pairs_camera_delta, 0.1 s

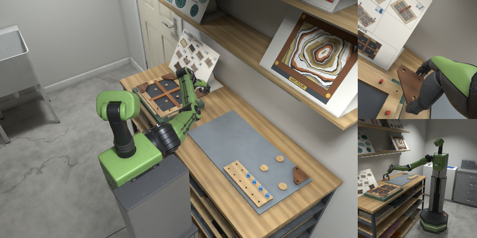R 125 -150 1839, 6 73 69, 89 -36 29, 78, tips 15 1 124, 24 95 126, 6 95 125, -10 43 55. Base. Camera 1294, -6 -72 -70

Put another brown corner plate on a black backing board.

position x=+1 y=+0 z=-1 grip=-15 thumb thumb_x=+1 thumb_y=+13 thumb_z=+0 index index_x=-1 index_y=-6 index_z=+0 middle middle_x=+0 middle_y=-7 middle_z=+0 ring ring_x=+0 ring_y=+0 ring_z=+0 | base forward=+18 left=+0 turn_left=+1.3
